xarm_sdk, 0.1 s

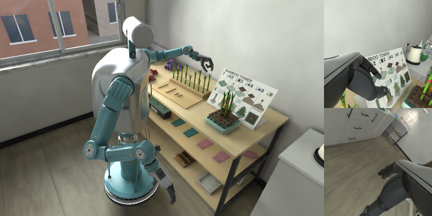R 323 -502 58, 0 -1 -100, 82 -58 0, 96, tips 15 -12 123, 21 106 124, 4 106 125. L 532 370 279, 36 -67 -65, -93 -34 -16, 13, tips 15 -27 124, 15 -67 126, 7 -44 74. Base. Camera 372 -1024 879, -10 81 -57, 99 14 2
right.set_servo_cartesian([323.4, -502.1, 57.9, 179.9, 0.3, 54.7])
right.set_gripper_position(850)
right.move_thumb(15.0, -12.1, 123.1)
right.move_index(21.2, 105.7, 124.2)
right.move_middle(4.0, 106.3, 125.3)
left.set_servo_cartesian([531.8, 370.1, 279.0, -166.0, -47.8, -80.6])
left.set_gripper_position(114)
left.move_thumb(14.8, -27.2, 124.4)
left.move_index(15.1, -66.8, 125.6)
left.move_middle(6.6, -43.5, 73.7)
base.move(0.0, 0.0, 0.0)

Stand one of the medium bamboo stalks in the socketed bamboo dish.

right.set_servo_cartesian([323.5, -502.0, 57.8, 180.0, 0.5, 54.6])
right.move_thumb(15.0, -12.0, 123.1)
right.move_index(21.2, 105.6, 124.3)
left.set_servo_cartesian([502.9, 417.9, 273.1, -167.9, -48.7, -74.2])
left.set_gripper_position(115)
left.move_thumb(14.7, -27.3, 124.4)
left.move_index(14.9, -66.8, 125.6)
left.move_middle(6.5, -43.6, 74.0)
